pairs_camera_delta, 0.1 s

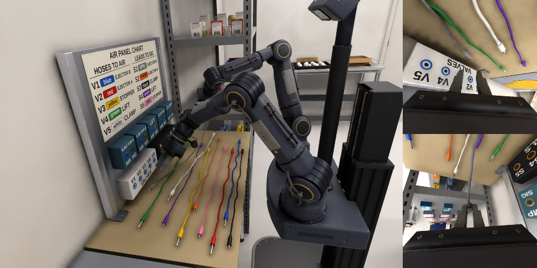R 24 -151 1193, -12 36 93, -97 16 -18, 12. L -161 129 947, -54 84 1, 50 34 -80, 28. Base. Camera 1441, -7 -91 -42

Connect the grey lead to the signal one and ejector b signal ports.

R: position x=+10 y=-10 z=-29 rotation rx=+0.0 ry=+1.2 rz=+0.0 grip=-12 | L: position x=+3 y=+4 z=+12 rotation rx=-0.8 ry=-0.1 rz=+0.9 | base forward=+0 left=+0 turn_left=+0.0
